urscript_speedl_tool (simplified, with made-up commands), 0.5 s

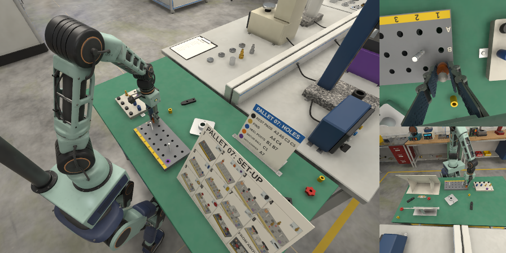R -197 744 677, 0 100 0, -74 0 67, 24. Base. Camera 1655, -1 77 64, 100 2 0

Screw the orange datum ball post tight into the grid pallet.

speedl(in_tool([0.000, 0.000, 0.000, 0.00, 0.00, 2.09]), a=5)
rq_move(255)
set_base([0.000, 0.000, 0.000])
